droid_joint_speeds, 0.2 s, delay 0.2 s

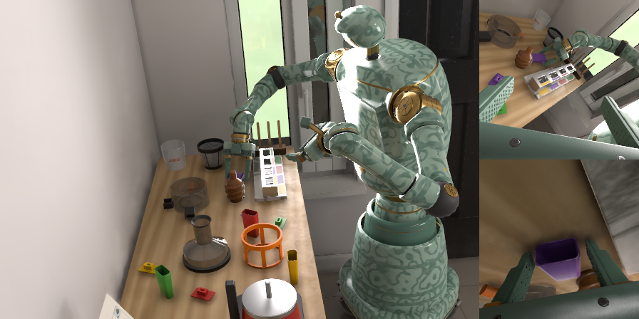R joints 74 59 -80 104 -118 55 155, 547 -221 18, 32 43 -84, -80 59 0, 66. L joints 44 60 -5 121 -84 84 -33, 446 202 311, 17 -91 -38, -86 -33 39, 110. Torso joints 228. Base. Camera 995 1580 1040, -22 -86 -46, -95 30 -10

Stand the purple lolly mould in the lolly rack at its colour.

[0.00, 0.00, 0.00, 0.00, 0.00, 0.01, 0.00, 0.59, 0.00, 0.00, 0.00, 0.00, 0.00, 0.00, 0.00, 0.00, 0.000, 0.000, 0.000, 0.00]
